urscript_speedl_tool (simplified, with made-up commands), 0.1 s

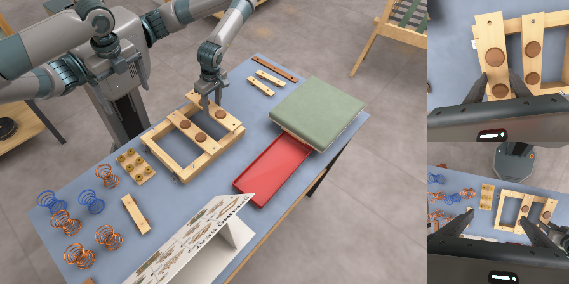R -279 580 584, 0 100 0, 68 0 73, 128. L -23 802 741, 0 100 0, -71 1 -71, 57. Base. Camera 1771, -2 82 58, 100 2 0

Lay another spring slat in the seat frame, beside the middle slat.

right: speedl(in_tool([0.000, 0.000, 0.000, 0.00, 0.00, 0.00]), a=5)
right: rq_move(0)
left: speedl(in_tool([0.001, 0.002, 0.008, 0.00, 0.00, 0.00]), a=5)
left: rq_move(165)
set_base([0.000, 0.000, 0.00])
